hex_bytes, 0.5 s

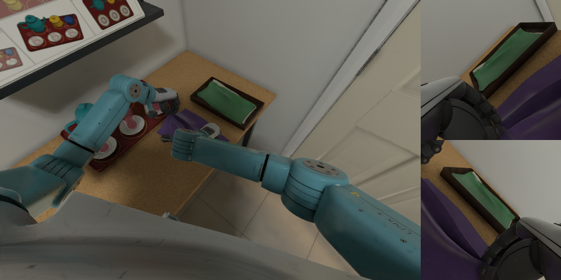R -2 568 339, 6 99 9, 56 -10 82, 0, tips 16 42 122, 21 55 125, 4 56 124. L -148 544 468, 3 100 3, -63 4 -78, 0, tips 16 -42 122, 21 -56 124, 4 -59 124. Base. Head 15 58. Camera 609, 0 85 53, 100 0 0

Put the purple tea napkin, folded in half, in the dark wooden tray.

7E28356F58507F77E0FFF800800800800800800800800800800800800800800800FEA800800800800800800800800800800800800800800
